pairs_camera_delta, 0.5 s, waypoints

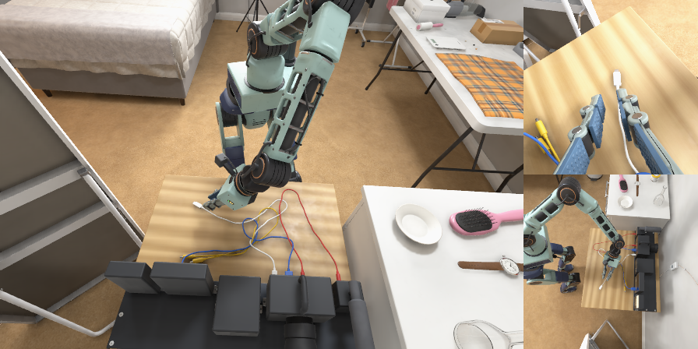R -147 79 738, -59 31 74, 35 -73 58, 20. Camera 735, 6 -61 -79

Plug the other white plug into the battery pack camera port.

position x=-42 y=-1 z=+45 rotation rx=-0.6 ry=+6.0 rz=+8.1
